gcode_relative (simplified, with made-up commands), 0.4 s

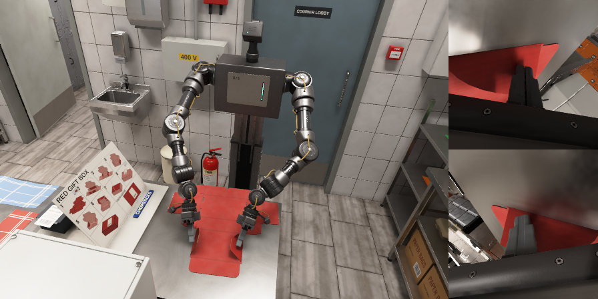R 762 -114 911, 64 28 -72, -75 -1 -66, 0. L 740 88 919, 68 -21 -70, 73 20 65, 0. Base. Camera 1517 155 1930, -81 -15 -57, -21 98 4

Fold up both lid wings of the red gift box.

T1 G91 G1 X-2.7 Y19.4 Z14.1 A0.4 B0.2 C0.0 S0.0
T2 G91 G1 X1.1 Y-8.2 Z-14.7 A-0.8 B0.0 C-0.2 S5.0
